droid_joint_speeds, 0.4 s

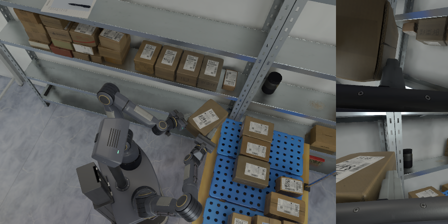R joints 9 27 39 120 -2 -44 147, 545 7 1237, 86 51 4, 51 -86 0, 0. L joints -25 1 15 127 82 -55 -71, 461 143 1242, 92 19 -34, -22 97 -6, 0. Torso joints 574. Base. Camera 32 -464 2583, 21 44 -87, 92 -39 2

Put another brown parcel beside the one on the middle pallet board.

[0.00, 0.00, 0.00, 0.00, 0.00, 0.00, 0.00, 1.00, 0.00, 0.00, 0.00, 0.00, 0.00, 0.00, 0.00, 1.00, 0.000, -0.024, 0.003, -0.118]
